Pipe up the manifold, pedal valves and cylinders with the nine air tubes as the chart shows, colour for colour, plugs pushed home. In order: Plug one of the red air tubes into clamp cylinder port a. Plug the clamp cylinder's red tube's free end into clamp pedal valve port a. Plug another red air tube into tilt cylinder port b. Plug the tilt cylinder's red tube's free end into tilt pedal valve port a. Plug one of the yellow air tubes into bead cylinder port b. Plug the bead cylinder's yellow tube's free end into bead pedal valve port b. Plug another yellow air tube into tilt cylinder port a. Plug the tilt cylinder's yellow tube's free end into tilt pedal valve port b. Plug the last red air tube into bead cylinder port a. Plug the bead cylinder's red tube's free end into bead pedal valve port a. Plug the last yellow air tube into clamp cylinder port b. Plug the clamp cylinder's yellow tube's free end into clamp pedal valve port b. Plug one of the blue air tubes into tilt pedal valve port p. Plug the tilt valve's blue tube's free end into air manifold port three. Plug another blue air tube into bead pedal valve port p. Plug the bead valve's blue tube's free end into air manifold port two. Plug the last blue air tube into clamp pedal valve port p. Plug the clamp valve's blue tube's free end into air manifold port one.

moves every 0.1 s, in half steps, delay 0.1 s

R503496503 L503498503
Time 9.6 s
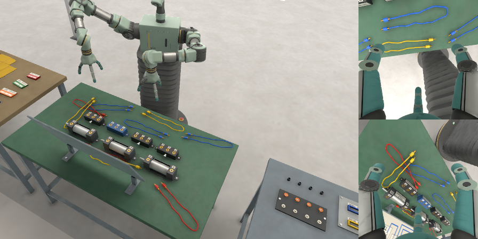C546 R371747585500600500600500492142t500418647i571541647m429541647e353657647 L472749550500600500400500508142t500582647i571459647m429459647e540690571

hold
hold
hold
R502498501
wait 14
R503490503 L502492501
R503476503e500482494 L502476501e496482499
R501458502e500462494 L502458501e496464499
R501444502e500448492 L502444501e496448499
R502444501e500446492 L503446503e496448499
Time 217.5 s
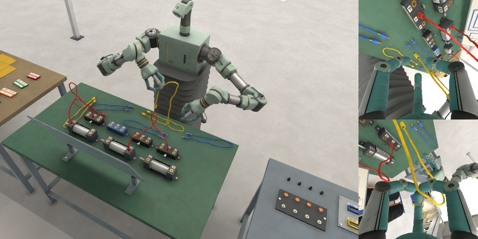C546 R489714511560571464578439511007t500488632i510504632m490506632e406715561 L523752498439579507451469419041t500528646i525486647m475485646e623728512

hold
hold
hold
hold
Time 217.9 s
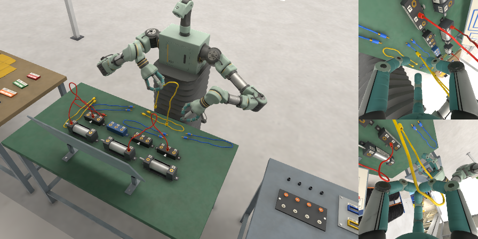C546 R489714511560571464578439511007t500488632i510504632m490506632e406715561 L523752498439579507451469419041t500528646i525486647m475485646e623728512

hold
hold
hold
hold
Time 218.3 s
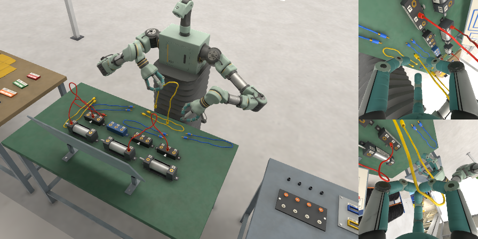C546 R489714511560571464578439511007t500488632i510504632m490506632e406715561 L523752498439579507451469419041t500528646i525486647m475485646e623728512

hold
hold
hold
hold
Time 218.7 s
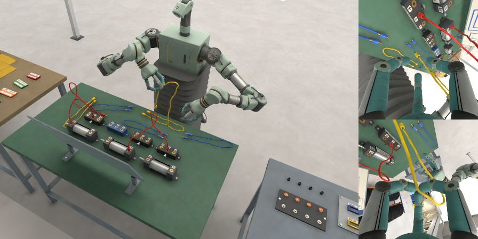C546 R489714511560571464578439511007t500488632i510504632m490506632e406715561 L523752498439579507451469419041t500528646i525486647m475485646e623728512

hold
hold
hold
hold
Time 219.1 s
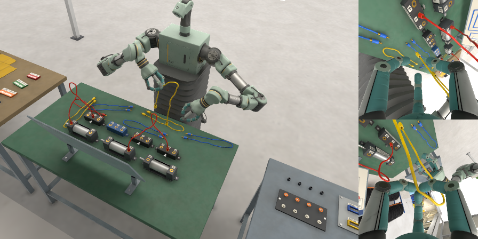C546 R489714511560571464578439511007t500488632i510504632m490506632e406715561 L523752498439579507451469419041t500528646i525486647m475485646e623728512

hold
hold
hold
hold
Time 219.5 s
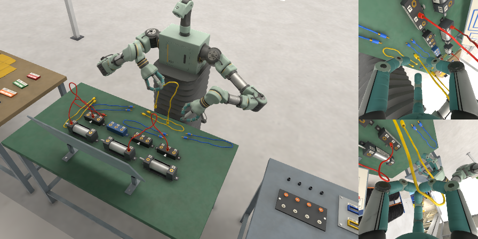C546 R489714511560571464578439511007t500488632i510504632m490506632e406715561 L523752498439579507451469419041t500528646i525486647m475485646e623728512

hold
hold
hold
hold
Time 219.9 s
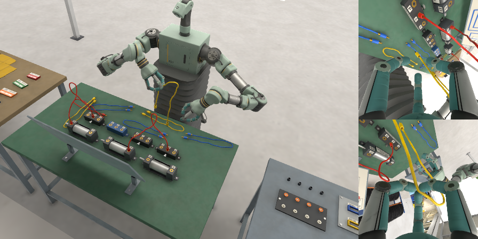C546 R489714511560571464578439511007t500488632i510504632m490506632e406715561 L523752498439579507451469419041t500528646i525486647m475485646e623728512

hold
hold
hold
hold
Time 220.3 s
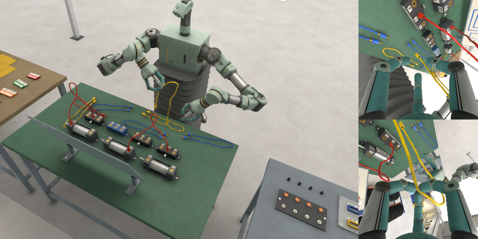C546 R489714511560571464578439511007t500488632i510504632m490506632e406715561 L523752498439579507451469419041t500528646i525486647m475485646e623728512

hold
hold
hold
hold
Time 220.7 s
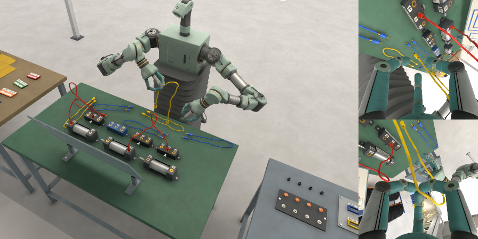C546 R489714511560571464578439511007t500488632i510504632m490506632e406715561 L523752498439579507451469419041t500528646i525486647m475485646e623728512

hold
hold
hold
hold
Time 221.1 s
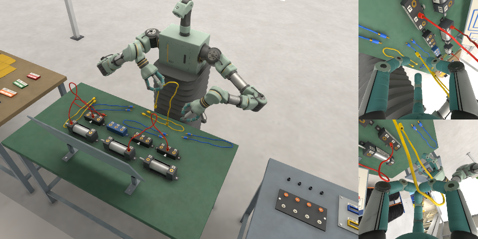C546 R489714511560571464578439511007t500488632i510504632m490506632e406715561 L523752498439579507451469419041t500528646i525486647m475485646e623728512

hold
hold
hold
hold
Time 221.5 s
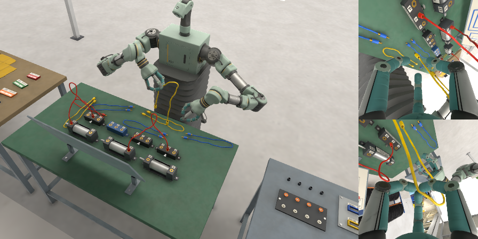C546 R489714511560571464578439511007t500488632i510504632m490506632e406715561 L523752498439579507451469419041t500528646i525486647m475485646e623728512

hold
R501522502 L494520510
R502550501 L490546517
R504582501 L484582525
